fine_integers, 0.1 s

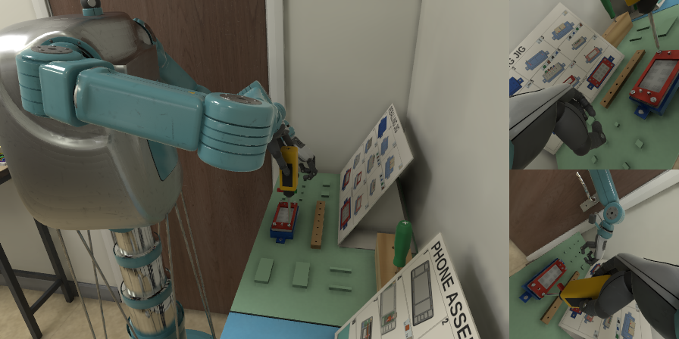R 418 2 219, 32 -12 -94, 29 96 -2, 36, tips 15 21 124, 20 71 125, 4 72 125. L 482 198 70, 0 -1 -100, -84 54 -1, 5, tips 17 -32 107, 18 -61 107, 7 -44 74. Base. Camera 328 -820 624, 1 89 -45, 100 -4 -6
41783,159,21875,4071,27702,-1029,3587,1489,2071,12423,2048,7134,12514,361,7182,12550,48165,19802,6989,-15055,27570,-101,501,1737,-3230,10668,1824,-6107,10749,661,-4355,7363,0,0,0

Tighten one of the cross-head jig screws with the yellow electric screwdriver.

41768,235,21969,4032,27760,-938,2098,1646,5164,11428,2008,5060,11915,405,6016,12193,48150,19778,7003,-15054,27570,-104,540,1738,-3242,10667,1822,-6102,10741,659,-4348,7322,1,-1,0
